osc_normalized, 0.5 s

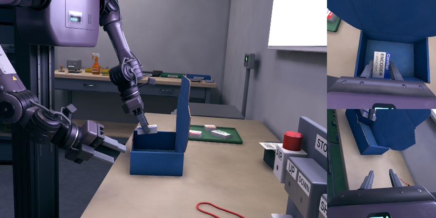R 503 -288 109, 48 76 -45, 67 2 74, 44. L 433 3 110, 39 22 -89, 50 -87 0, 44. Base. Camera 975 -979 408, -43 88 -20, 89 45 6

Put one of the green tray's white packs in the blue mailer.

[0.000, -0.002, -0.001, 0.000, 0.000, 0.000, 0.20, -0.007, 0.021, -0.198, -0.027, 0.076, 0.002, 0.38, 0.000, 0.000, 0.000]
